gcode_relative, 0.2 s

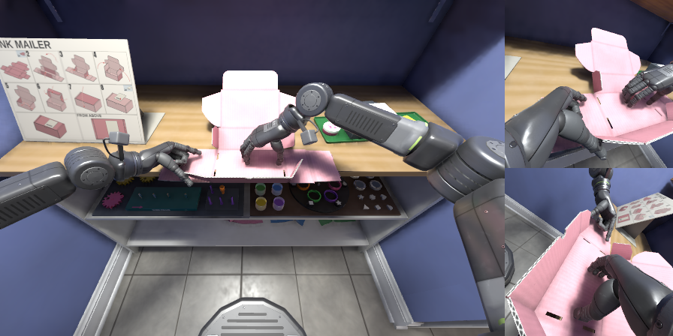R 531 -30 867, 1 1 -100, 7 100 1, 78, tips 15 0 124, 21 93 125, 5 94 125, -12 95 122, -28 96 107. L 501 169 876, -1 -78 -63, -100 1 0, 71, tips 15 11 123, 15 -105 124, 6 -44 74, -10 -40 66, -21 -39 60. Base. Head 0 40. Camera 153 2 1267, 66 0 -75, 0 -100 0

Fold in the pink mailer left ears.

T1 G91 G1 X0.0 Y0.0 Z0.0 A0.0 B0.0 C0.0 S76.8
T2 G91 G1 X26.7 Y-13.5 Z12.5 A-2.8 B0.0 C0.0 S70.3
